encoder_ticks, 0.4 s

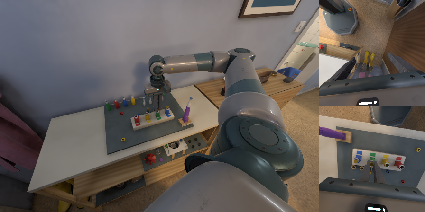R joints 87 72 -90 124 -93 88 -104, 472 -392 104, 0 0 -100, 40 92 0, 13. L joints -17 118 17 113 114 -78 29, 471 479 257, 0 0 -100, 0 100 0, 128. Torso joints 710. Base. Head -44 44. Camera 113 -57 599, 51 -50 -70, -70 -72 0
3037,2865,1025,3455,994,3051,861,13,1850,3389,2242,3335,3343,1163,2378,128,710,0,0,2048,1546,2549

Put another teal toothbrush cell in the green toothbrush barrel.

3023,2863,1021,3454,980,3039,867,28,1850,3389,2242,3335,3343,1163,2378,128,710,0,0,2048,1546,2549
